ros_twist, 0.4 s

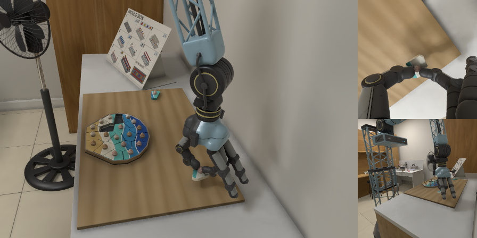R 723 -113 68, 1 -1 -100, 62 -79 1, 8, tips 0 -17 158, 30 114 166, 0 14 160, -30 111 168. Base. Camera 441 -645 615, 30 78 -54, 94 -32 6

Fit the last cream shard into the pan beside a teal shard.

twist: {linear: {x: -0.109, y: 0.165, z: 0.006}, angular: {x: 0.00, y: 0.01, z: 1.69}}
gripper: {position: 0.000}
thumb: {thumb_x: 0.000, thumb_y: 0.000, thumb_z: 0.000}
index: {index_x: 0.000, index_y: 0.000, index_z: 0.000}
middle: {middle_x: 0.000, middle_y: 0.000, middle_z: 0.000}
ring: {ring_x: 0.000, ring_y: 0.000, ring_z: 0.000}
cmd_vel: {linear: {x: 0.000, y: 0.000}, angular: {z: 0.000}}
